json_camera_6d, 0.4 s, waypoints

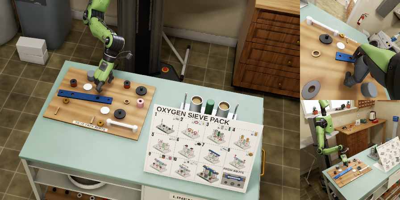R -209 -60 1914, -4 63 78, -55 63 -54, 31, tips 16 15 107, 16 79 108, 6 44 74, -10 40 66. Base. Camera 1500, 4 -63 -78
{"arm": {"position": [-0.209, -0.060, 1.914], "rotation": [0.835, 0.447, -0.322, -0.549, 0.635, -0.544], "gripper": 0.031, "thumb": [0.016, 0.015, 0.107], "index": [0.016, 0.079, 0.108], "middle": [0.006, 0.044, 0.074], "ring": [-0.010, 0.040, 0.066]}, "base": [0.000, 0.000, 0.000]}

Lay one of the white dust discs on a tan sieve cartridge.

{"arm": {"position": [-0.290, -0.073, 1.938], "rotation": [0.477, 0.695, -0.538, -0.878, 0.344, -0.333], "gripper": 0.031, "thumb": [0.016, 0.015, 0.107], "index": [0.016, 0.079, 0.109], "middle": [0.006, 0.044, 0.074], "ring": [-0.010, 0.040, 0.067]}, "base": [0.000, 0.000, 0.000]}
